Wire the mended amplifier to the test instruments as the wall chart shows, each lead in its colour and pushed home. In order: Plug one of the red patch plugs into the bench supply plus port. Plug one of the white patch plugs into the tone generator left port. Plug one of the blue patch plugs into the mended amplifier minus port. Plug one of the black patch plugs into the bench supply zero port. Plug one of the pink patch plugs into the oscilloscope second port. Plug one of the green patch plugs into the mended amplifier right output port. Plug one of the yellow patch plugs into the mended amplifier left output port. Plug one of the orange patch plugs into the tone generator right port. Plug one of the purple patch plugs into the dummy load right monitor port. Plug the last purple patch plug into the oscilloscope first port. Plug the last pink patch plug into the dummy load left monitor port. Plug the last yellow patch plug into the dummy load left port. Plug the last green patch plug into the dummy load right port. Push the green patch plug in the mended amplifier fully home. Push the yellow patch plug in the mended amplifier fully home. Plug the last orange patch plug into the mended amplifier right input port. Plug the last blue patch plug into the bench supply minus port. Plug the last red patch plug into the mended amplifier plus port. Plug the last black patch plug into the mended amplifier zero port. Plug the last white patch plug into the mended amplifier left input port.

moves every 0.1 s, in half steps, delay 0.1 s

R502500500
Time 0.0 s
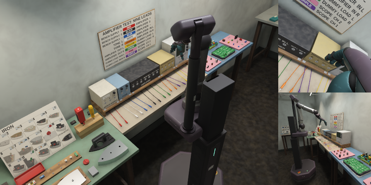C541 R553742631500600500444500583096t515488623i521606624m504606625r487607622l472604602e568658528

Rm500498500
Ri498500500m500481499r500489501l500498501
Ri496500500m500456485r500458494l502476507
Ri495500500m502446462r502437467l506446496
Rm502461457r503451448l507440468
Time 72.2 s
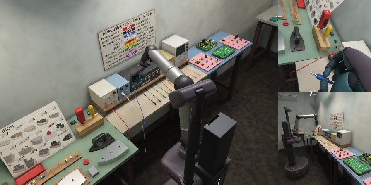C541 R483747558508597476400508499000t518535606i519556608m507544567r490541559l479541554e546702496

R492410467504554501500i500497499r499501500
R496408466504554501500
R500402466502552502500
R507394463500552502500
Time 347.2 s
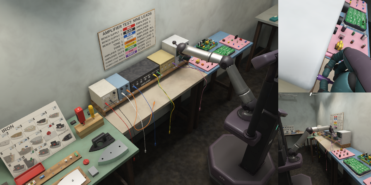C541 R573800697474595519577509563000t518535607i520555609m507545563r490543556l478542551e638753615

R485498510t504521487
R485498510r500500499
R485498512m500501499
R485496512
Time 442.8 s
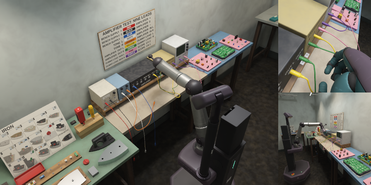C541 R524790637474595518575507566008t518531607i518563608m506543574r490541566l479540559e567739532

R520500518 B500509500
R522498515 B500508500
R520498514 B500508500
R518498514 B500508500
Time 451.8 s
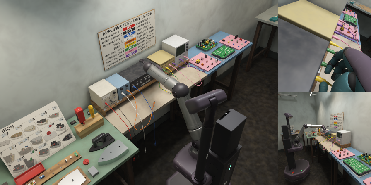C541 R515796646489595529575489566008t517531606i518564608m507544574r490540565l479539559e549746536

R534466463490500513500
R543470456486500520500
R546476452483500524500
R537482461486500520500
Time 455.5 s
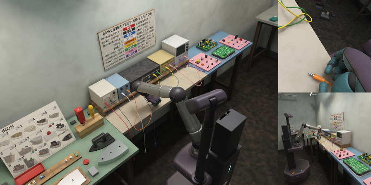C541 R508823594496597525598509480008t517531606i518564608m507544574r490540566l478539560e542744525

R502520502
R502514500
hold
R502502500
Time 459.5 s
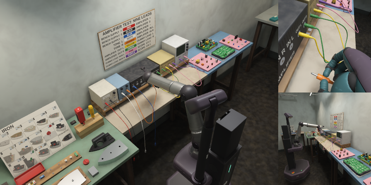C541 R508801619472592528580507559000t518535606i519555608m507545563r490542556l478542551e557737520

hold
R501498504502496502500
hold
hold
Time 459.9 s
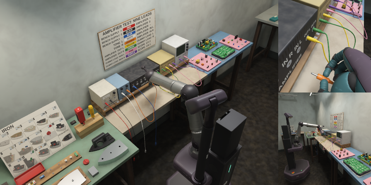C541 R507800621469591526575507566000t518535606i519555608m507545563r490542556l478542551e559737520

hold
hold
R488498516496502497500i501492495r500501500
R476498533491502491500t501507497i502491495
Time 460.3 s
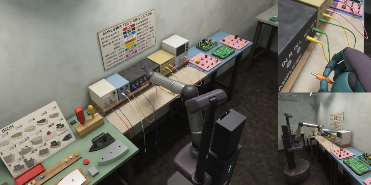C541 R507800621469591527575507565000t518535606i519555608m507545563r490542556l478542551e559737520

R464498547486504488500t500508497
R462498551484504488500
R472498536t500505498i501493496r500501499
R484498520t500506497
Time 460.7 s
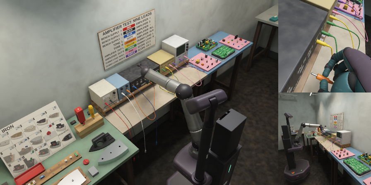C541 R501800629475595520577507563000t518535606i519555608m507545563r490543556l478542551e550743530

R495498507498500498500t500507497i501492495
hold
hold
hold
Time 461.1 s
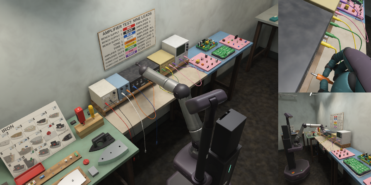C541 R501800630476595519577507563000t517535606i519555608m507545563r490543556l478542551e549744531

hold
R499500504
R495500509
R494500513
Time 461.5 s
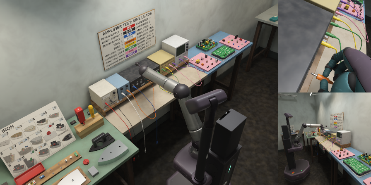C541 R500800630476595519577507563000t517535606i519555608m507545563r490543556l478542551e549744532

R493498511
R495496509
R499496504
hold
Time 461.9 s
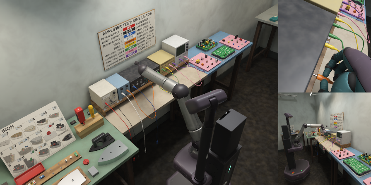C541 R499800632476595519577507563000t517535606i519555608m507545563r490543556l478542551e548746533

Rt501508496i501491494
hold
Rt502508496
R500498500t502510495i502489493
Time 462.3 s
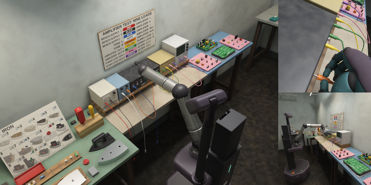C541 R499800632476595519577507563000t517535606i519555608m507545563r490543556l478542551e548746534

R496498502t503516491i504484488m500500501r500499501
R490496503t503519488i504481485
R485494506t503520488i502480484
R485496508t504520488r500501499
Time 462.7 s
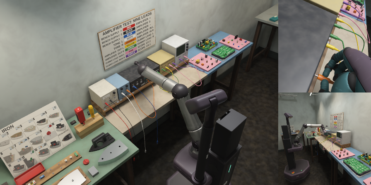C541 R498800632476595519577507563000t516536606i519555608m507545563r490542557l478542551e547747534

R483498510m500500499
R483498510
R485498510
R487496510
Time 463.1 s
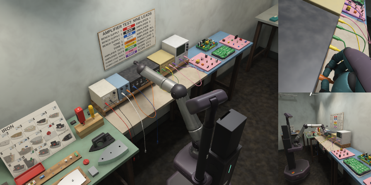C541 R497800633477595519578507563000t515537606i519555608m507545563r490543556l478542551e546748535

R487496508
R486496504
R486498502
hold
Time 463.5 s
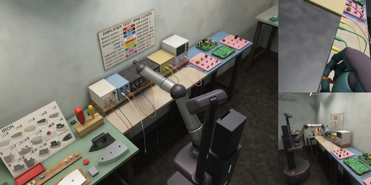C541 R496800634477595519578507563000t515537606i519556609m507545562r490543556l478542551e545749536

R486500504
R489500506t505519487i504480485
R491500507
R491498505
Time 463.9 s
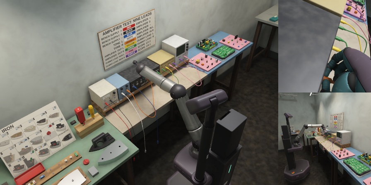C541 R496800634476595519578507563000t514537605i519556609m507545562r490543556l478542551e544749537

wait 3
R490496503
R486496504
R484496504
hold
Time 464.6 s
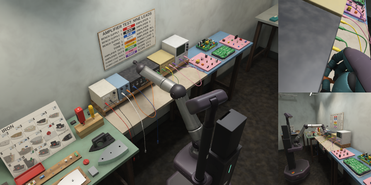C541 R496800634476595519578507563000t514537606i519556609m507545562r490543556l478542551e544749537

R484498504
R487498506
R489498507
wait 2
R494498503
R500498500
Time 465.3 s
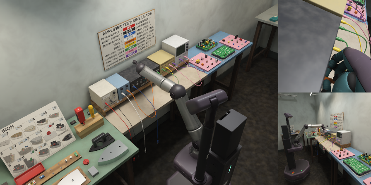C541 R496800635476595519578507563000t513537605i519556609m507545562r490543556l478542551e544749537

hold
R500498500t505515491i503484489
Rt502505498i501494497
Rt500499500i500501500
Rt500497500i500503500
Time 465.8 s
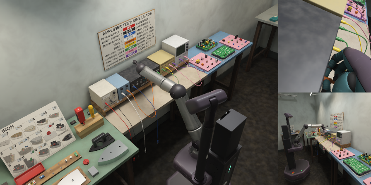C541 R496800635476595519577507563000t513537605i519556609m507545562r490543556l478542551e545749536

Rt500495500i500505500
Rt502492501i499508499m500499505r500498504l500500503
Rt503496501m500499506r500499503l500499503
Rt504499501i499503499m499500507r500498506l501498506
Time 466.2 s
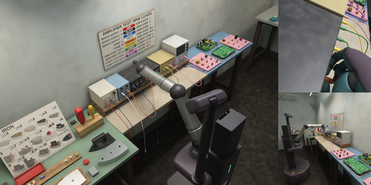C541 R496800635476595519577507563006t513532606i519561609m507544564r490543557l478541552e545749537

R504496498m499500506r500499504l500499503
R511490489498500500500i500499500m500500505r500500504l500500503
R518480480496500502500r500500502l500500502
R525472473493498507500m500500502r500500502
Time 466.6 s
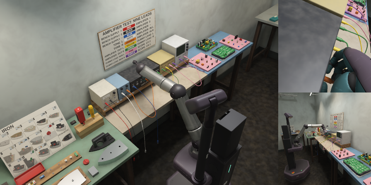C541 R496800635476595519577507563008t517530607i518564608m506544572r490541563l478540557e545749536

R530468470487498512500r500500502
R534468467478496517500r500500502l501500501
R536468465471494522500r500499501
R536466465463492527500r500499501
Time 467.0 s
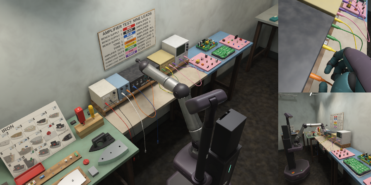C541 R500795629470595511576517563008t517531607i518564608m506544574r490541566l479540559e552744533

R538466463461492529500l500499501
R538466463457492530500
R538466463459492527500
R527476472468494520500
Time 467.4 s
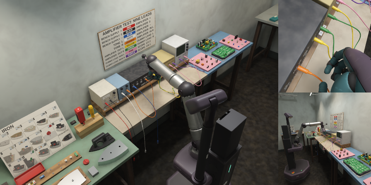C541 R505790624458590493570538561008t517531607i518564608m506544574r490540566l479539560e557743534

R516484484
hold
hold
hold
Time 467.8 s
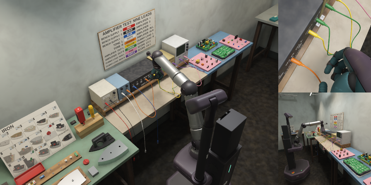C541 R508787620450584480565551556008t517531607i518564608m506544574r490540566l479539560e561743536

hold
R522506465501488490500t500493501i499506499e517484476
R540512432501476478500
R556514402502466469500i499505500
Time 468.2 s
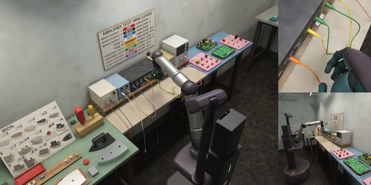C541 R509788618453585478564550558013t517527607i517567607m506544574r490540566l479539560e561743536

R560516391502464466500t500498499
R562516389501462464500
R562518389499460464500
R560520391499460464500
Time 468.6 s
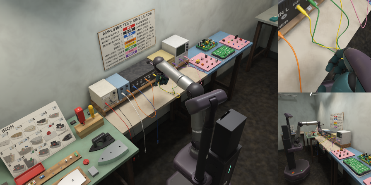C541 R519791601474592472560538571018t517524607i517570608m506544574r490540566l479539560e567736522

R557524394501460464500
R550532405503462463500
R541540416505464463500
R527552432507464463500
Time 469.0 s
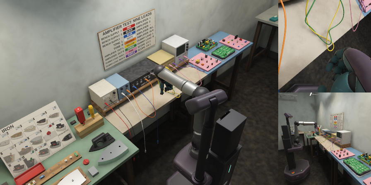C541 R529795585498595470549527583018t517524606i517570608m506544574r490540566l479539560e573732508

R517560445509464462500
R508568455511464462500
R503570461511466462500
R501574462511466462500
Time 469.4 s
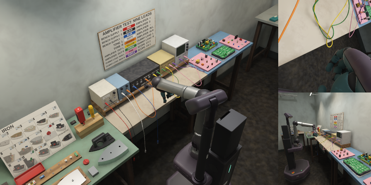C541 R532804577523595477537513592018t517524606i517570608m506544574r490540566l479539560e575732502

R501574464513466462500
R501576462513464462500
R501576464513464462500
R503576461513464462500
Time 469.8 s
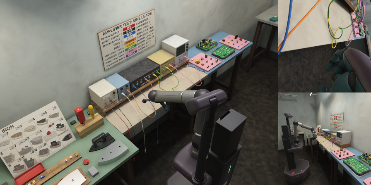C541 R533818571548587492518499598018t517524606i517570608m506544574r490540566l479539560e573732503

R503576463511464464500
R503578463511464464500
R501580464511464464500
R500586468514464466500
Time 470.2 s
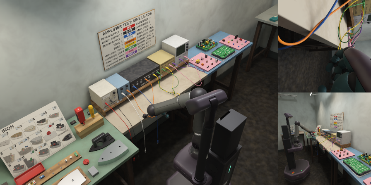C541 R534828566563578506500492600018t517524606i517570608m506544574r490540566l479539560e569733507

R496592472514462468500e419528563
R493600481514460472500e404538569
R490608487515458474500e388552573
R489612491515456476500e372568569
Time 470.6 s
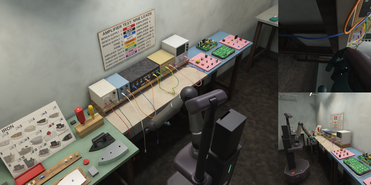C541 R534842563572564526478486597018t517524606i517570608m506544574r490540566l479539560e557736516

R489616491515454478500e361586564
R489618493515454478500
R491618493515454478500
R489618493513454478500
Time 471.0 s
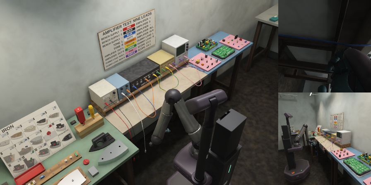C541 R531862563570550551451483585018t517524606i517570608m506544574r490540566l479539560e530753528

R489618493513454478500
R485618492513454478500
R479616491513454478500e386666491
R464612487511454478500e404658478
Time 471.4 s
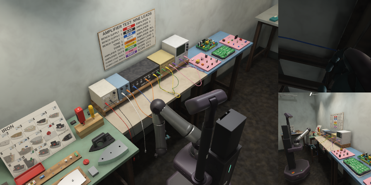C541 R528880563561537570429485569018t517524606i517570608m506544574r490540566l479539560e509777529

R449608482509454479500e421646466
R431604479507452479500e436630454
R418602474505452477500
R410602471503452477500
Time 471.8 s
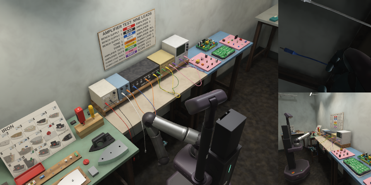C541 R520894561547528584415490551018t517524606i517570608m506544574r490540566l479539560e500794525

R412594473501454480500
R435568478500466486500
R462538489501480492500
hold
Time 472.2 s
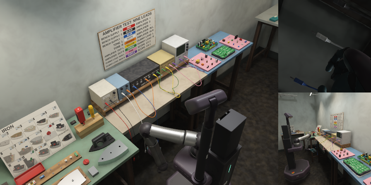C541 R506908557530522593405500530018t517524606i517570608m506544574r490540566l479539560e493810515

hold
hold
hold
R514506518500488502500
R529514539501476504500
